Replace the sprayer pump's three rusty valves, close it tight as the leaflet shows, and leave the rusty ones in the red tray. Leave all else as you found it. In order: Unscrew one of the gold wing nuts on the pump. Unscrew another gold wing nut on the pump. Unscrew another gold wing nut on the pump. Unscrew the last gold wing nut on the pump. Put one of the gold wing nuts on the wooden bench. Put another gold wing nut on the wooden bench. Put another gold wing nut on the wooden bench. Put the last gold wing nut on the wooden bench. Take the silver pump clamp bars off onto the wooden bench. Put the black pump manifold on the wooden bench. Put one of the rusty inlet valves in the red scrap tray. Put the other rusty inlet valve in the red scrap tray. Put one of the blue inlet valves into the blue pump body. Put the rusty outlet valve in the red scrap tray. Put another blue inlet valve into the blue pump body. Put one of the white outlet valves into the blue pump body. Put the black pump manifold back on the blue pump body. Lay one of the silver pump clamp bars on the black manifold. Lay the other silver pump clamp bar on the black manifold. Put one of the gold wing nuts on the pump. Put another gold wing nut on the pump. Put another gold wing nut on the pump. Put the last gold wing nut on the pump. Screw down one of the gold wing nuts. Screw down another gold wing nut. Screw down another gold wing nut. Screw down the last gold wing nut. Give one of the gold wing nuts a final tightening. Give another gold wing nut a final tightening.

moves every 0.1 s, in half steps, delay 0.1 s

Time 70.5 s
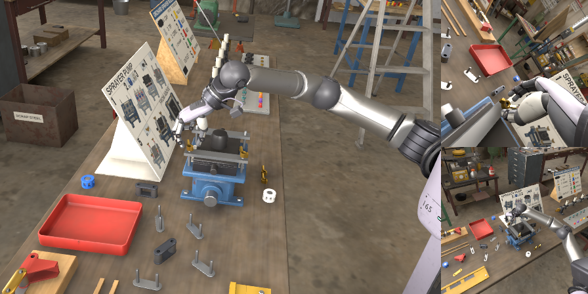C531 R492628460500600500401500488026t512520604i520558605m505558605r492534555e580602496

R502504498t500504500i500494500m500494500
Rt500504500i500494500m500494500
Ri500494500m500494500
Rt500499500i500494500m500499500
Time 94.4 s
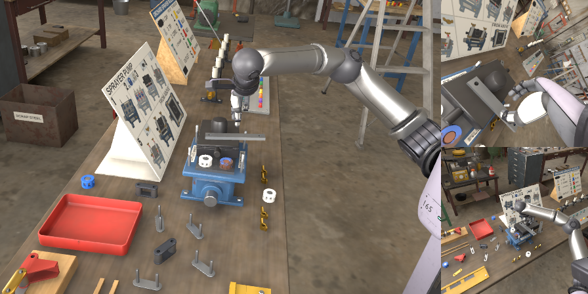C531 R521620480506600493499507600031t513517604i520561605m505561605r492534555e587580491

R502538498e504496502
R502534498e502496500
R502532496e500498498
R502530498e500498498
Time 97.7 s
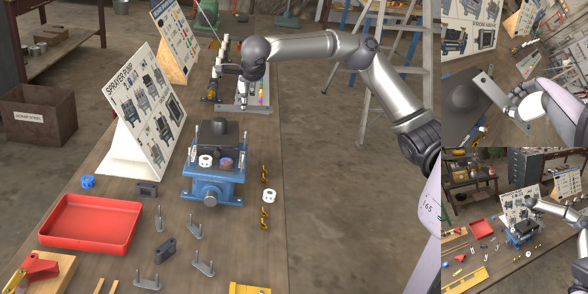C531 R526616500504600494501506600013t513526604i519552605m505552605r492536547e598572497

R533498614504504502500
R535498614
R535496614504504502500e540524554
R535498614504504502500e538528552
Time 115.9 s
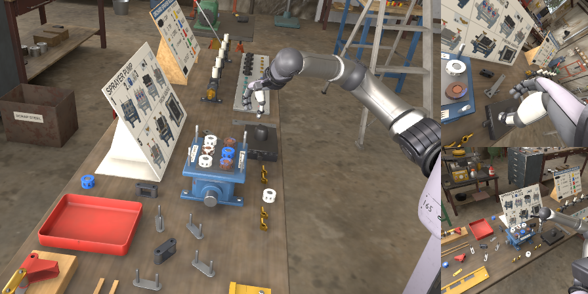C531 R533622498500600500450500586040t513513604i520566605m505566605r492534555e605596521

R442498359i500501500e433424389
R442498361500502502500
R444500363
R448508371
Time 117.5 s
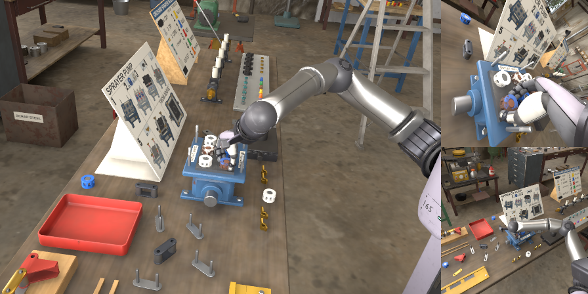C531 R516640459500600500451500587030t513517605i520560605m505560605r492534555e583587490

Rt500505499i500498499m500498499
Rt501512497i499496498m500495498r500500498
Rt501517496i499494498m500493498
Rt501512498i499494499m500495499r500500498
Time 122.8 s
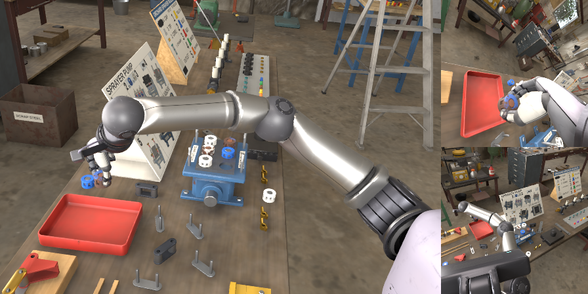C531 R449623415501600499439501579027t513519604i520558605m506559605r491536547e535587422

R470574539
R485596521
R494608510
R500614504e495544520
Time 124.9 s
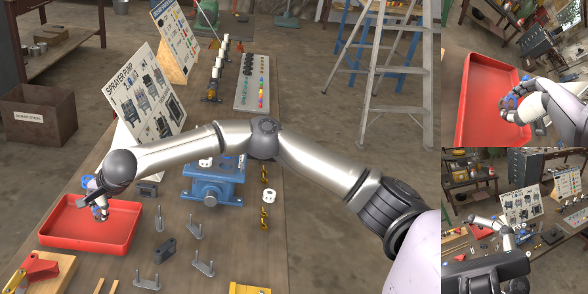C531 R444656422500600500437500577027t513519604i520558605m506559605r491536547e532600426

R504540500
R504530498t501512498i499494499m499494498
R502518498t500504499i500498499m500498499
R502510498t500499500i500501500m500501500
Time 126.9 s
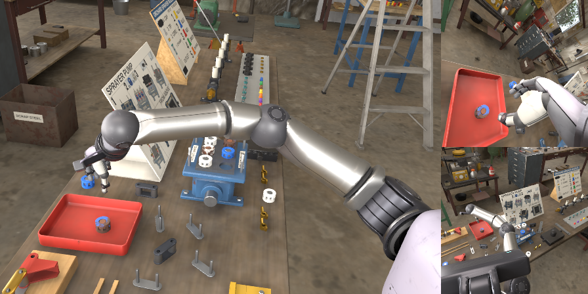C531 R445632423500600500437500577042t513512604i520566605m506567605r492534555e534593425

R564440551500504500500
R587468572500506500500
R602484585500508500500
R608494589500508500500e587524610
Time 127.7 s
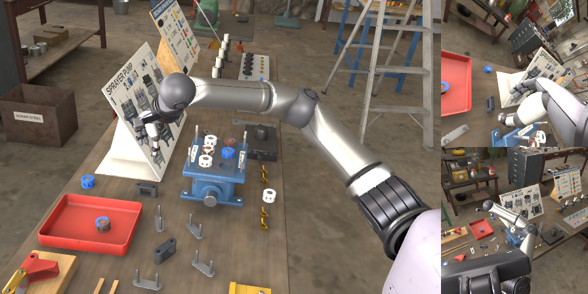C531 R471622445499600500442499581043t513511604i520566605m506567605r492534555e554593449

R610500591
R610500589500506500500
R610502589500508498500
R610502591500508498500
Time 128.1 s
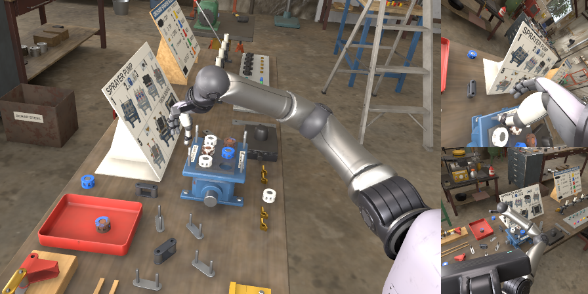C531 R488622460499600500444499583043t513511604i520566605m506567605r492534555e567606460

R610500593500510498500e561592519
R612500595500510498500e565578513
R612502595e568564509
R602512585502508498500e566558505
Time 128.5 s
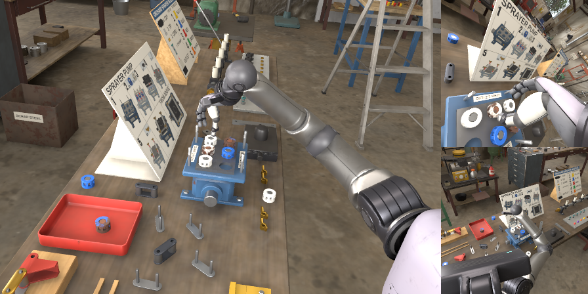C531 R505622474499600499448500585043t513511604i520566605m506567605r492534555e576622464

R583526570502506498500e560550501
R554528545e546534500
R529522523
hold
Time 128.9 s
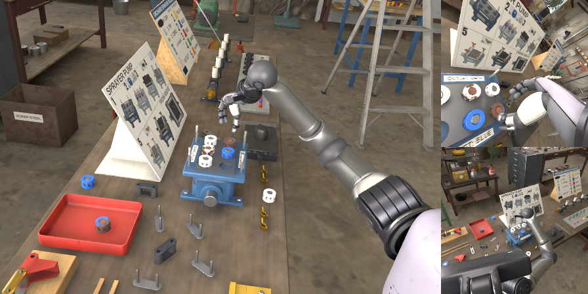C531 R517626484499600500450500587043t513511604i520566605m506567605r492534555e586631464

hold
R500500498500502500500
R500500498
hold
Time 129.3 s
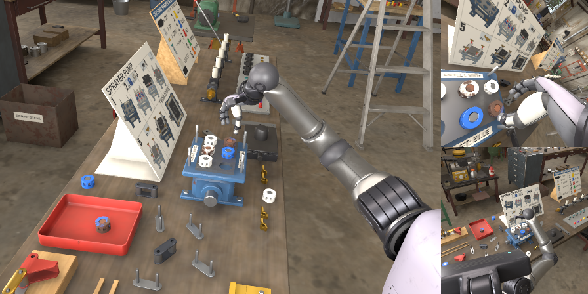C531 R518627485500600500451500587043t513511604i520566605m506567605r492534555e588632464

hold
hold
hold
R498500498
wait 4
R502516498
R504534500
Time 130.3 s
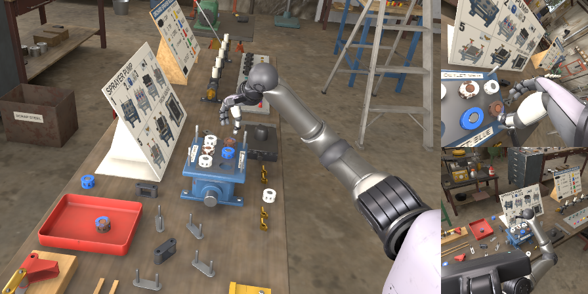C531 R518627485500600500451500587043t513511604i520566605m506567605r492534555e587632464

R504546500e532516497
R504550500e534514498
R502548498500498500500
R500546498t500504500i499496500m500496500
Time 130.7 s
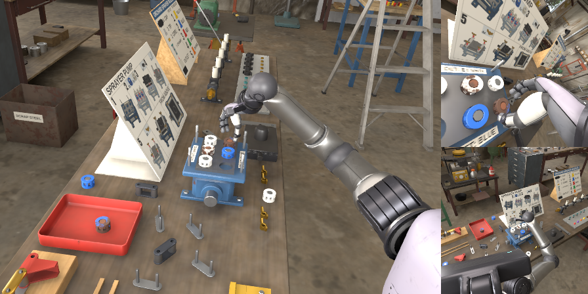C531 R518634485500600500451500587043t513511604i520566605m506567605r492534555e591634464

R500534498t500505500i499495500m500495500
R500520498i500495500
Rt500504500i500495500m500495500
Rt500504500i500496500m500495500
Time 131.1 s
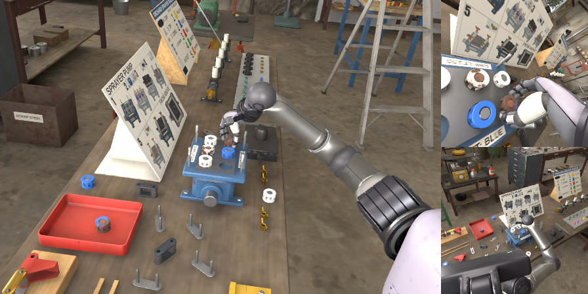C531 R518639485500600500450500587034t513516604i520561605m506562605r492534555e594636463

Rt500504500i500496500m500495500
Rt500499500i500498500m499500500
Rt500506499i500498499m500498499
Rt500512498i499495499m500495498r500500498
Rt501518496i499493498m500492497
Rt501516496i499492498r500500497
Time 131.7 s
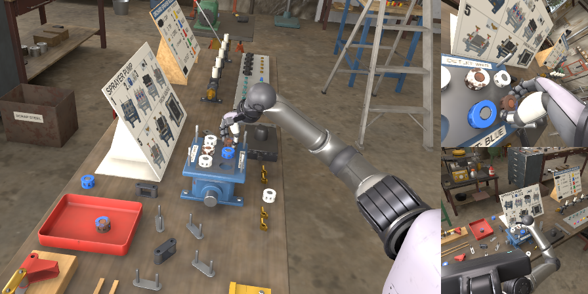C531 R518640485500600500450500587029t513518604i520559605m505559605r492534555e594636463

Rt501517496i499491498m500491497
Rr500500498
Rr500500498
Rr500500498
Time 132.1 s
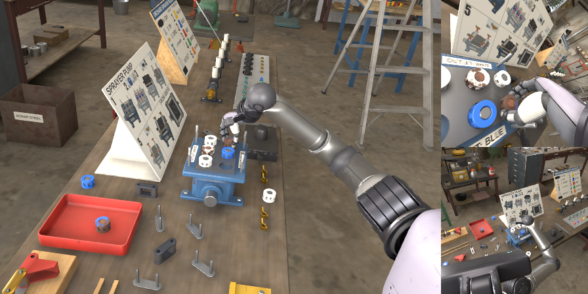C531 R518640485500600500450500587027t513519604i520558605m506559605r492534552e595636463

hold
Rt502517496r500500498e510484504
Re518470507
Re524458509
Rr500501498e526456507
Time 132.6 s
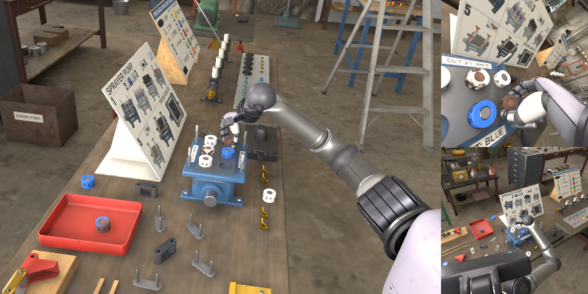C531 R519640485500600500450500587027t513519604i520558605m506559605r492534549e596634464

Re526452507
Re526452505
Re522446505
Rm499491498r500501499e520444503
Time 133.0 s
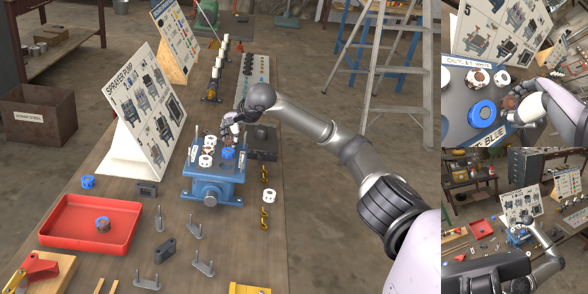C531 R519640485500600500450500587027t513519604i520558605m506559605r492535547e600627465

Re522444503
hold
hold
hold
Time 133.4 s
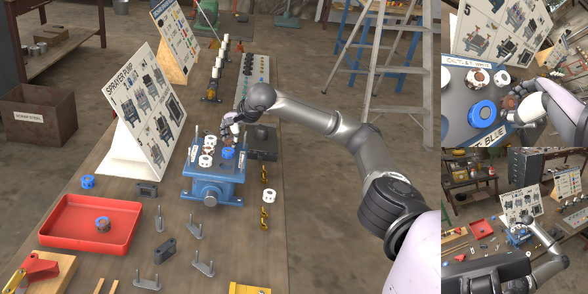C531 R519640485500600500451500587027t513519604i520558605m505558605r492536547e603619465

R498500498e516424493
Re523402489
Re517406489
hold
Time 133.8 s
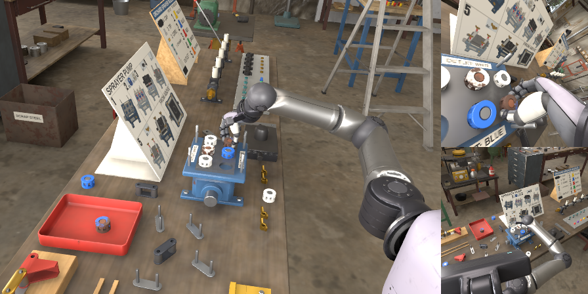C531 R519640486500600500451500587027t513519605i520558605m505558605r492536546e605612465

hold
hold
hold
hold
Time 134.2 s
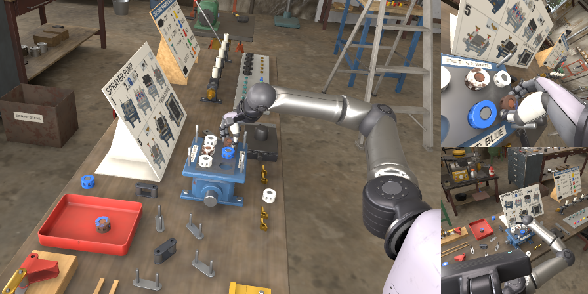C531 R518640485500600500450500587027t513519605i520558605m505558605r492536546e606605464

R500470498
R500440498
R500414498
R496408492
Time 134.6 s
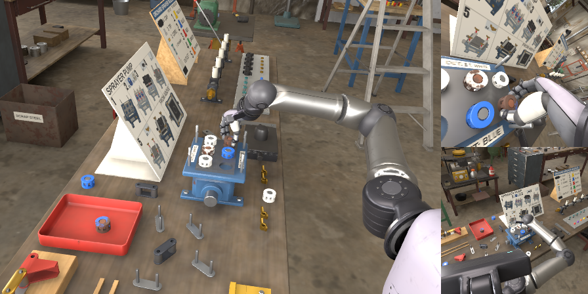C531 R518636486500600500450500587027t513519605i520558605m505558605r492536546e606605464

R477422473500504500500
R452444450500506500500
R427470425500510500500
R410486408500510500500
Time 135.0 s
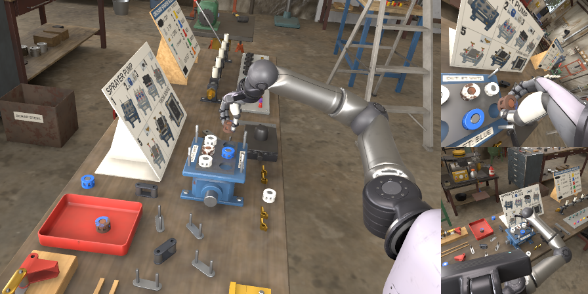C531 R516624483500600500452500588027t513519605i520558605m505558605r492536546e599605465

R401496397500512500500e350554493
R401498395500512500500
R412498406500510500500
R426498420502508500500
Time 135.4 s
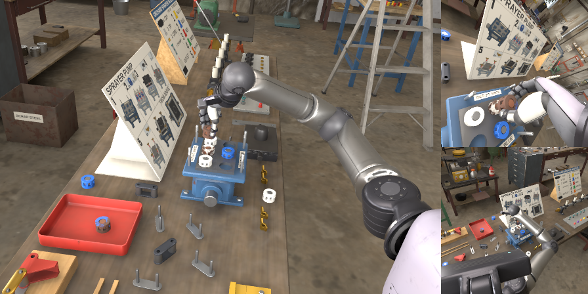C531 R501623469500600499457500590027t513519605i520558605m505558605r492536546e578611464

R439498433502508500500
R443498435500506500500
R431496427500508500500t500517495e430466459
R416496412502510500500e418448446
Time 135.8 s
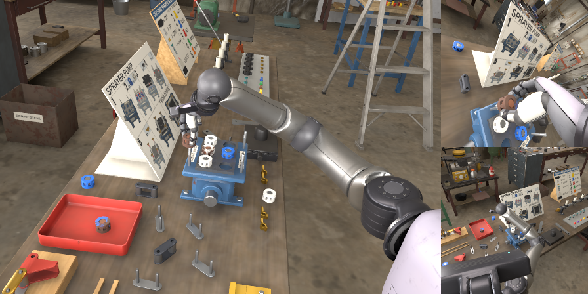C531 R490623457500600500461500592027t513519605i520558605m505558605r492536546e562615459

R405494399502512500500e411442432
R401494395502512502500e410440420
R401496393502512502500e410438406
R403498395502512502500e417436394
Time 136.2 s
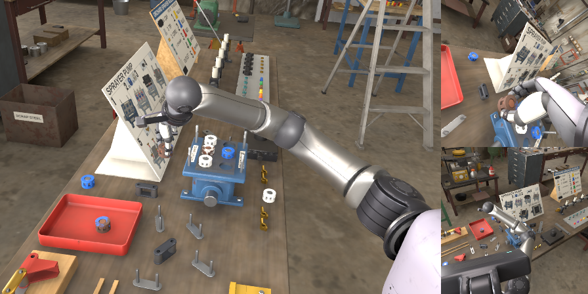C531 R476623443501600499466501594027t512519604i520558605m505559605r492536546e549607449

R406504402502512502500e425440386
R416516410502512502500e435452387
R433538429500510502500
R452564448
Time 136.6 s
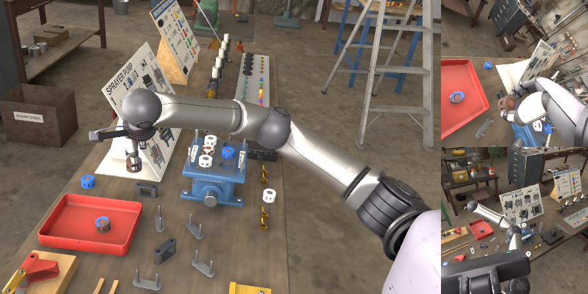C531 R461624427501600500472500596027t512519604i520558605m505559605r492536546e536598432

R473594471
R487614485
R496624494
R502618496e497548516
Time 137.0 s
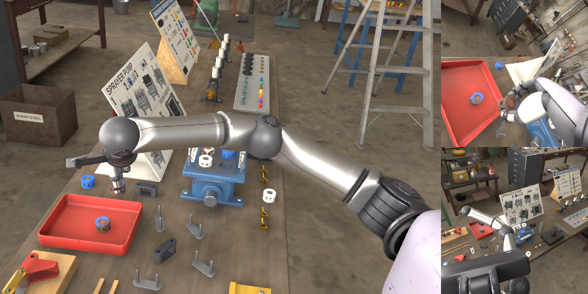C531 R455636421500600500475500597027t512519604i520558605m505559605r492536546e532600425

R504588498e495542512
R504554498e500524508
Re500512504
hold
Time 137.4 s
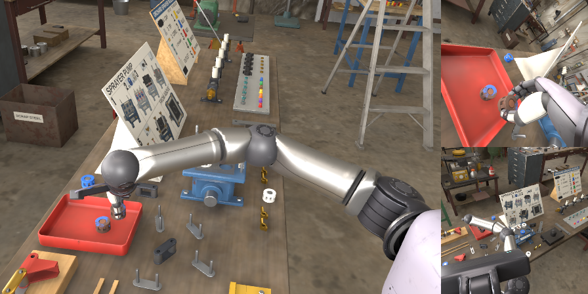C531 R455652421500600500475500597027t512519604i520558605m505559605r492536546e531607427

hold
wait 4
R504496500
Rt502517496m500491496
hold
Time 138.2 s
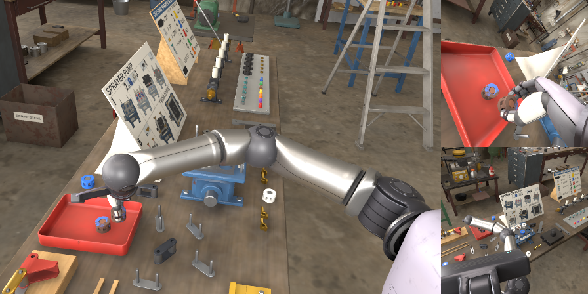C531 R455653421500600500475500597027t512519604i520558605m505559605r492536546e531607428

hold
R504516500
R506534500
R506548500
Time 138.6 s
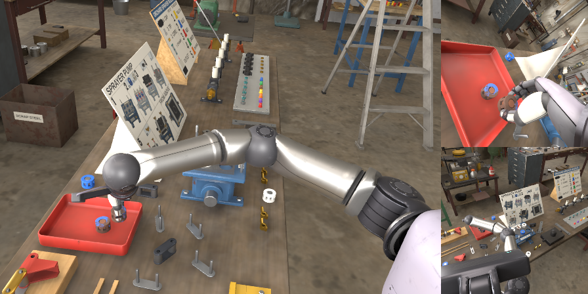C531 R455653421500600500475500597027t513518604i520558605m505558605r492536546e531607428

R504548500
R502540498
R502530498t501513497i499494499m500494498
R502520498t500504499i500498499m500498499
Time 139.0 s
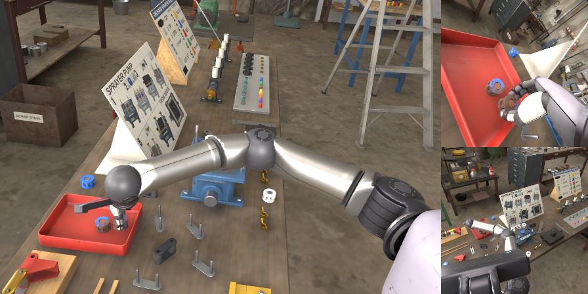C531 R455661421500600500475500597027t513518604i520558605m505558605r492536546e531610428

Rt500499500i500501500m500501500
Rt500498500i500502500m500502500
Rt500497500i500503500m500503500
Rt500496500i500504500m500504500
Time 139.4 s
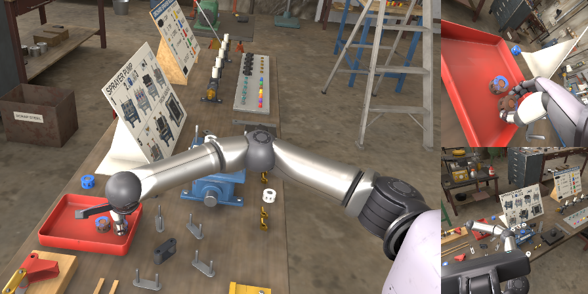C531 R455664421500600500475500597031t513516604i520559605m505560605r492536546e531611428

Rt500495500i500506500m500506500r500499504
Rt500497500r500498506
Rr500498507
R502492498i500502500
